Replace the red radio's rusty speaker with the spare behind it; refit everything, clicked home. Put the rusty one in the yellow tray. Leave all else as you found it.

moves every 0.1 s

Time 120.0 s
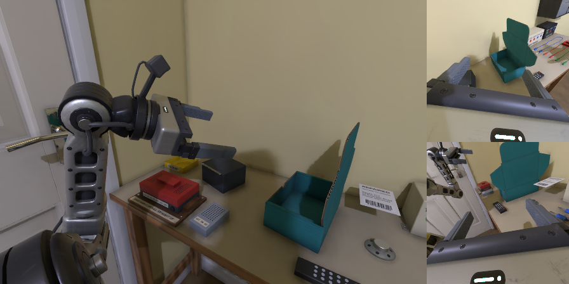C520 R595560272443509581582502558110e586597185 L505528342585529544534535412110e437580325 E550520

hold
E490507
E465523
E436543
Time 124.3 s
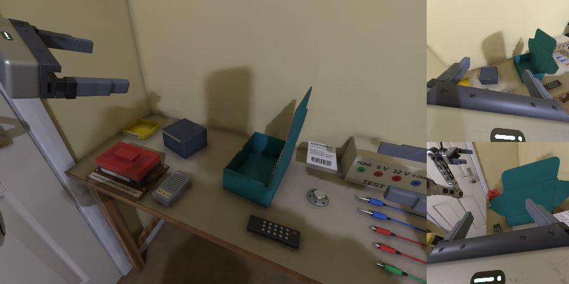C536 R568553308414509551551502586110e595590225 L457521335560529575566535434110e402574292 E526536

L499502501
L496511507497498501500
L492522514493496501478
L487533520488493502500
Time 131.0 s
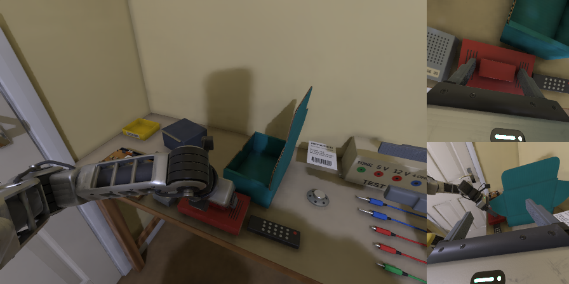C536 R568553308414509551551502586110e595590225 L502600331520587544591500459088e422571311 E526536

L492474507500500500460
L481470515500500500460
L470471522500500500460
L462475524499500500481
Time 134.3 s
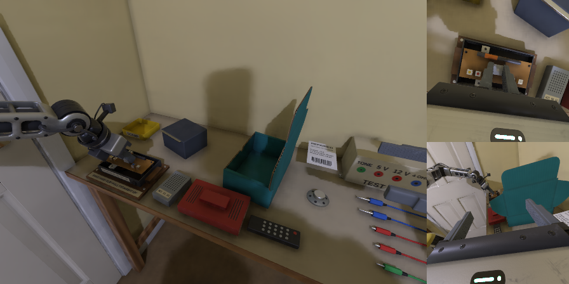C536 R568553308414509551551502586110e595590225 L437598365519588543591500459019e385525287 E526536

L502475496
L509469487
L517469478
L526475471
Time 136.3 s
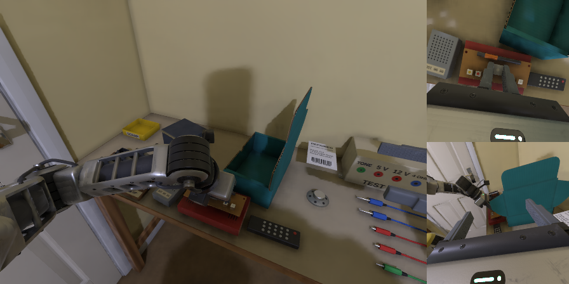C536 R568553308414509551551502586110e595590225 L502597330519588543592500460019e424572312 E526536

hold
hold
hold
L500500500500500500514
hold
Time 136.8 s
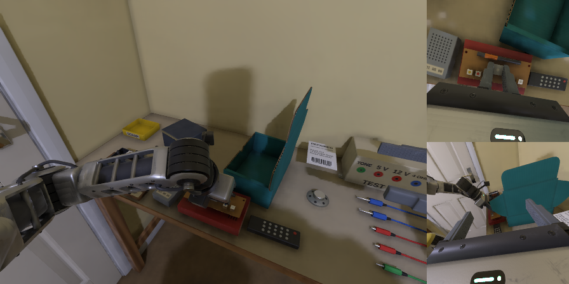C536 R568553308414509551551502586110e595590225 L502598330519588543591500460024e423572311 E526536

hold
hold
L499494501
L498483501e500490507
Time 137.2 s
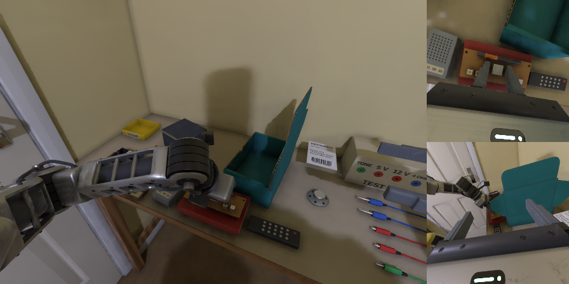C536 R568553308414509551551502586110e595590225 L502597330519588543591500460033e423572312 E526536

L489476505500500500497e490482507
L474477511
L461482516
L453487518501500499500
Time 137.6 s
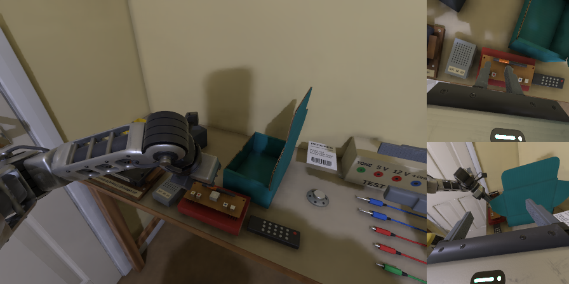C536 R568553308414509551551502586110e595590225 L492588334519588543591500460030e413562311 E526536

L450492521
L449495522
L449497522
L449498522501500500500
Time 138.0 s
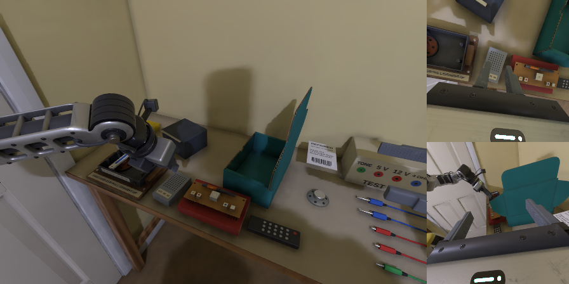C536 R568553308414509551551502586110e595590225 L470585344520588544591500460030e391542297 E526536

L450499524
L451500528501500500500
L453503531501500499500e495470481
L456508533501500499500
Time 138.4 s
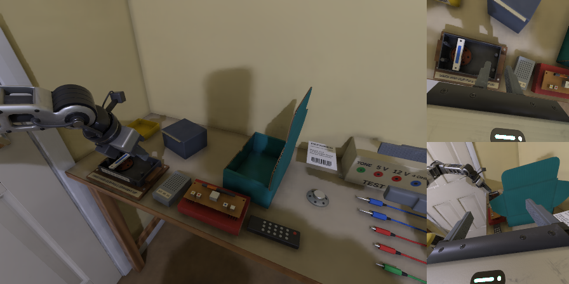C536 R568553308414509551551502586110e595590225 L449586355520587545591500459030e385520285 E526536

L458514532
L460520529501500500500
L467521522
L479521513
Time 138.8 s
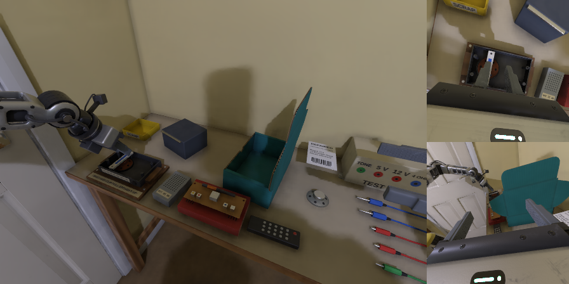C536 R568553308414509551551502586110e595590225 L432593368521586546591499459030e385521285 E526536

L490515506
hold
hold
hold
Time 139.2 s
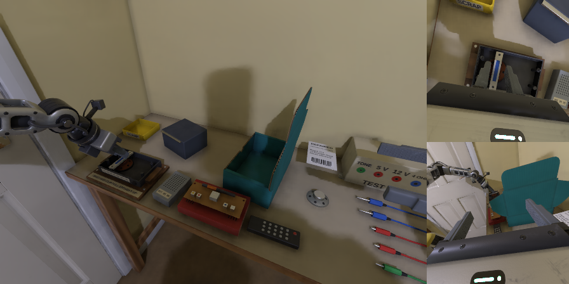C536 R568553308414509551551502586110e595590225 L430597369521586546591499459030e385523286 E526536

hold
L500505500
L500510500501500500500
L500510500
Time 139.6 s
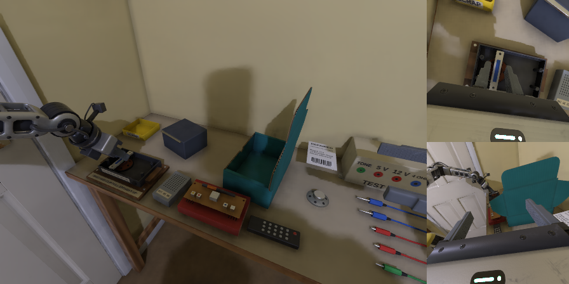C536 R568553308414509551551502586110e595590225 L430600369521586547591500459030e385523286 E526536

L500507500
hold
hold
hold
L500500500500500500470
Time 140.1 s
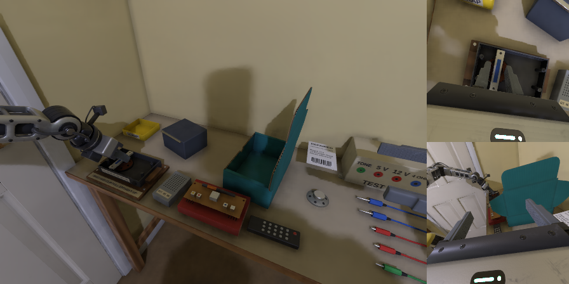C536 R568553308414509551551502586110e595590225 L430601369521586547591500459030e385524287 E526536

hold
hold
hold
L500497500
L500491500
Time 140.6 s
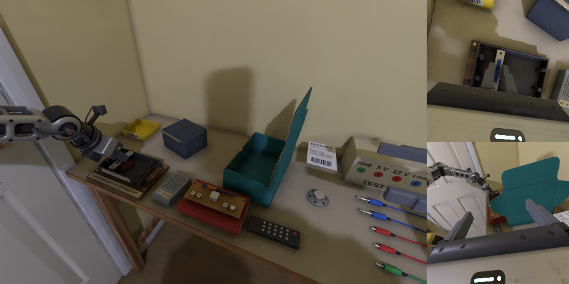C536 R568553308414509551551502586110e595590225 L430601369521586547591500459015e385524286 E526536

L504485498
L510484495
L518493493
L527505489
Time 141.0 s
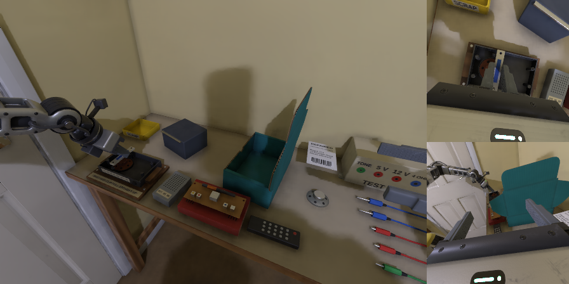C536 R568553308414509551551502586110e595590225 L434596367521586547591500459016e385522286 E526536

L529516487
L523522489
L514521493
L506516497
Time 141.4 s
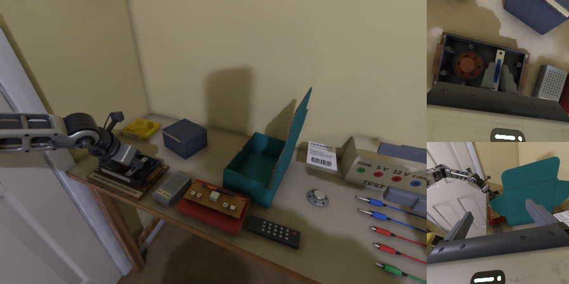C536 R568553308414509551551502586110e595590225 L444603363521586547591500459015e386529289 E526536

L502510499
hold
hold
L500501500499500500515
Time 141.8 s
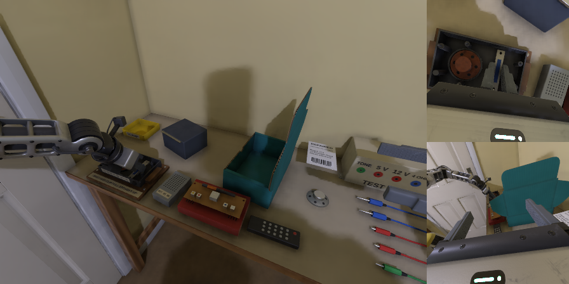C536 R568553308414509551551502586110e595590225 L444606363521586547591500459015e386530290 E526536

hold
hold
hold
R500501501 L499500501
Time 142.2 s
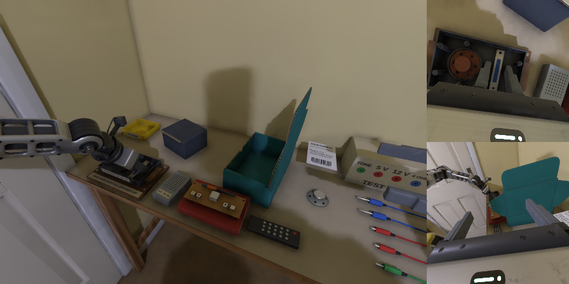C536 R568553308414509551551502586110e595590225 L444606363521586546591500459029e386530290 E526536

R500506505498503499500 L498493501501500500500
R500511510495507498460 L496485502501500500512
R500515514492510496460 L488479505502500499500
R501518518490512496460 L480479508503500499500
